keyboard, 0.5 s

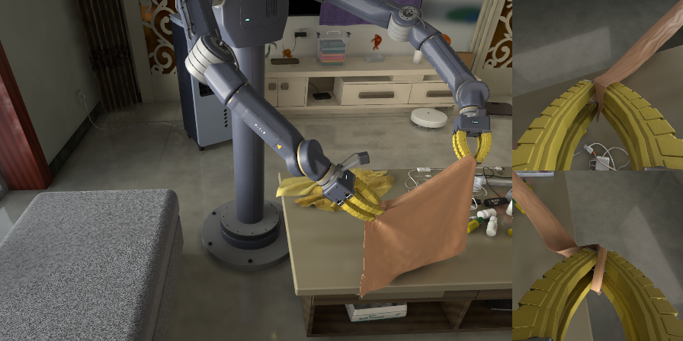R 307 622 730, 80 57 -21, -24 -1 -97, 0. L 658 622 953, -13 65 -75, -98 1 18, 0. Camera 1455, 0 56 83, 100 1 0

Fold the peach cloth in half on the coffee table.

R> a51 f36 w73 k5 q8 j2 L> a54 f33 w76 e14 l5
